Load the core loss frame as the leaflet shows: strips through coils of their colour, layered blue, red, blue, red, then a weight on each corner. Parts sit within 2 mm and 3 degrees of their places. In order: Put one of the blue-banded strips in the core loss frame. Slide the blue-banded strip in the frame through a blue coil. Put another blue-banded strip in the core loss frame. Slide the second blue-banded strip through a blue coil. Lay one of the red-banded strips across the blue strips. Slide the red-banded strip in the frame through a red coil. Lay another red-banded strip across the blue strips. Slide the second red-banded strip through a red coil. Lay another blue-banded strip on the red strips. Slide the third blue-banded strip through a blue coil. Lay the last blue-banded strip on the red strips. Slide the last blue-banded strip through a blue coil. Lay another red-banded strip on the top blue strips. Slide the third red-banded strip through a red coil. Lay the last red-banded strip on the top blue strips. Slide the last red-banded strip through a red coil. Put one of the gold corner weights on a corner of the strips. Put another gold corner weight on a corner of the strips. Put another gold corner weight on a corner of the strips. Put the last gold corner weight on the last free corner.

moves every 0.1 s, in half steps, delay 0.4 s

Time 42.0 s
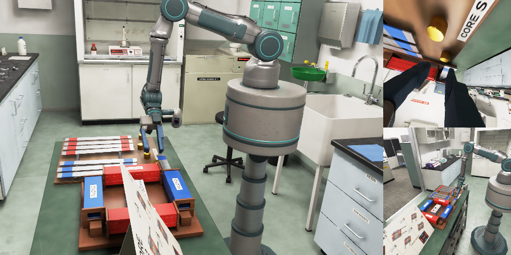C521 R481640546521558421597500526037e488510598

R504506499500500500463
R505512497
R507510489502500500500
R506502481503500503500
R510498469507500504500
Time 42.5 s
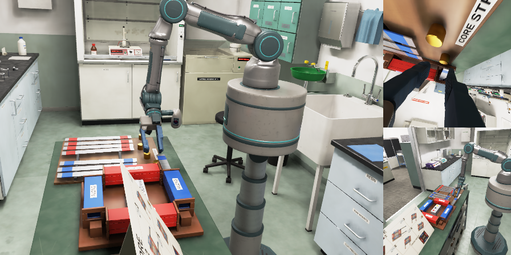C521 R481641547521557421597500526037e488511600

R514498462510500502500
R515498458512500503500
R515498456510500502500
R515496454508500502500
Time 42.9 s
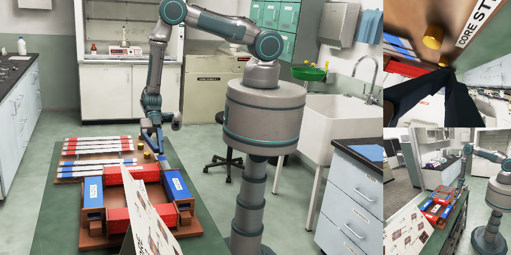C521 R481643545521558421597500526000e488513598

R516498452508500502500
R516498450505500503500
R516498450505500503500
R517498451506500501500
